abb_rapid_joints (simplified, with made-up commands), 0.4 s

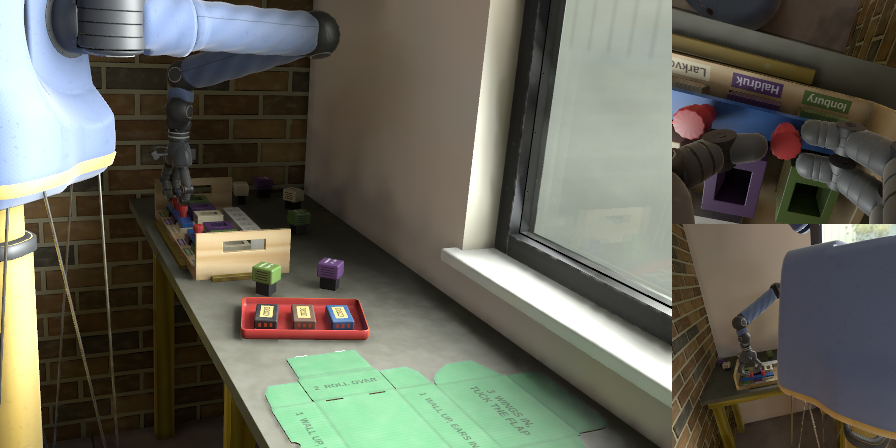R joints 90 30 -112 120 -71 -11 126, 584 -86 934, 0 1 -100, 61 79 1, 25, tips 0 -25 159, 15 23 160, -15 21 159. Torso joints 845. Base. Camera -1278 -1197 1518, 91 31 -28, 33 -94 6
MoveAbsJ [90.0,30.3,-111.8,120.3,-70.6,-10.9,125.7], v10, fine, tool0;
g_MoveTo 24.8;
Set_thumb [0.0,-25.1,158.6];
Set_index [15.2,23.1,160.3];
Set_middle [-15.2,21.3,159.3];
Set_torso [844.6];
Set_base [0.0,0.0,0.0];

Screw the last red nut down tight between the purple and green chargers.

MoveAbsJ [92.9,29.1,-115.7,120.1,-67.2,-9.3,81.4], v40, fine, tool0;
g_MoveTo 26.1;
Set_thumb [0.0,-25.4,158.6];
Set_index [15.2,22.9,160.3];
Set_middle [-15.2,23.4,160.3];
Set_torso [845.4];
Set_base [0.1,0.1,0.0];
